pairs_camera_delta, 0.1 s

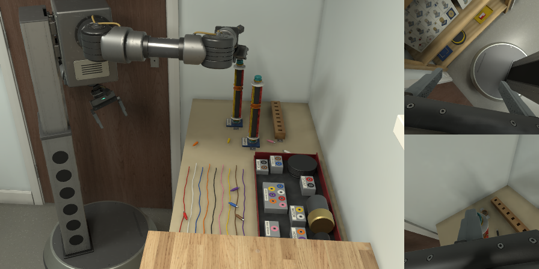R 156 -328 1871, 33 9 94, 91 22 -34, 0. L -399 -67 1993, 39 87 29, -83 47 -29, 110. Base. Camera 1814, 1 -85 -53

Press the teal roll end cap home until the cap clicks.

R: position x=+0 y=+1 z=+0 rotation rx=-2.2 ry=-0.7 rz=+1.0 | L: position x=+3 y=+0 z=+1 rotation rx=-0.1 ry=-0.1 rz=+0.2 | base forward=+0 left=+0 turn_left=+0.0
